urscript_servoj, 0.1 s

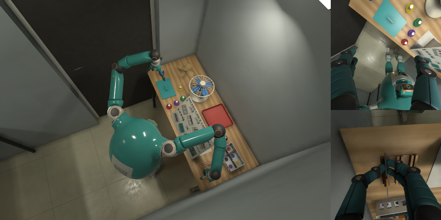R joints 130 61 117 126 81 57 -28, 103 -546 45, 5 6 -100, 57 82 8, 0, tips 0 -9 146, 12 9 147, -12 8 147. L joints 121 61 -60 88 -70 115 -29, 478 167 347, 0 0 -100, 0 -100 0, 126, tips 0 75 145, 12 -74 147, -12 -74 147. Torso joints 434. Base. Camera -226 -357 1681, 34 21 -92, 55 -84 1
servoj([2.2711, 1.0724, 2.0429, 2.2070, 1.4223, 0.9983, -0.4834]) # right
rq_move(254) # right
set_thumb([0.000, -0.009, 0.146]) # right
set_index([0.012, 0.009, 0.147]) # right
set_middle([-0.012, 0.008, 0.147]) # right
servoj([2.1172, 1.0632, -1.0413, 1.5307, -1.2160, 2.0074, -0.5025]) # left
rq_move(0) # left
set_thumb([0.000, 0.075, 0.145]) # left
set_index([0.012, -0.074, 0.147]) # left
set_middle([-0.012, -0.074, 0.147]) # left
set_torso([0.434])
set_base([0.000, 0.000, 0.0000])

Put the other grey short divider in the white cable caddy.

servoj([2.2896, 1.0417, 1.9866, 2.2135, 1.3846, 1.0387, -0.4590]) # right
rq_move(255) # right
set_thumb([0.000, -0.003, 0.143]) # right
set_index([0.012, 0.005, 0.145]) # right
set_middle([-0.012, 0.003, 0.145]) # right
servoj([2.1166, 1.0640, -1.0411, 1.5309, -1.2160, 2.0073, -0.5033]) # left
set_base([0.000, 0.000, -0.0001])
